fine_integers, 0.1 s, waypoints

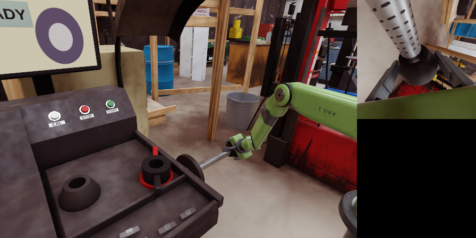R 574 -273 678, 67 -35 -65, 71 5 71, 86. Camera 36 456 1243, 74 -53 -42, -58 -82 2
57420,-27308,67751,17119,15417,3688,8627

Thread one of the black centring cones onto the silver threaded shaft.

57482,-26792,67820,17139,15328,3671,6603
